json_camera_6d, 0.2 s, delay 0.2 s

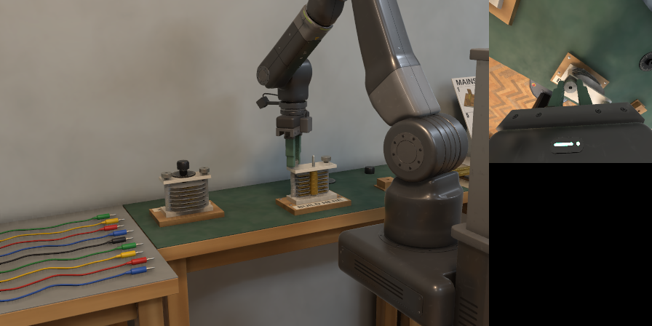R 124 -6 1523, 3 97 25, 45 -23 86, 24. Base. Camera 494, -3 -97 -25
{"arm": {"position": [0.124, -0.006, 1.523], "rotation": [-0.893, -0.088, 0.441, 0.449, -0.233, 0.862], "gripper": 0.024}, "base": [0.000, 0.000, 0.000]}

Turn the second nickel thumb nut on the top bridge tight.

{"arm": {"position": [0.123, -0.006, 1.523], "rotation": [-0.192, -0.233, 0.953, 0.981, -0.076, 0.179], "gripper": 0.015}, "base": [0.000, 0.000, 0.000]}
